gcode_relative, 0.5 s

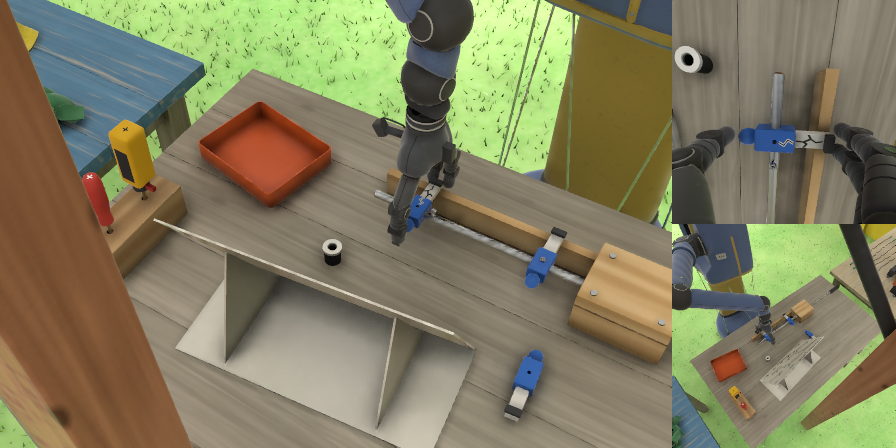R 703 -29 63, 0 0 -100, -99 -15 0, 128, tips 0 -76 177, 15 75 178, -15 75 178. Camera 1431 461 1043, -47 -44 -76, -65 76 -4

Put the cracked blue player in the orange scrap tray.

G91 G1 X0.0 Y0.0 Z0.0 A0.0 B0.0 C0.0 S112.3
M100 (thumb) 0.0 0.5 2.0
M100 (index) 0.0 -6.1 0.8
M100 (middle) 0.0 -6.0 0.8
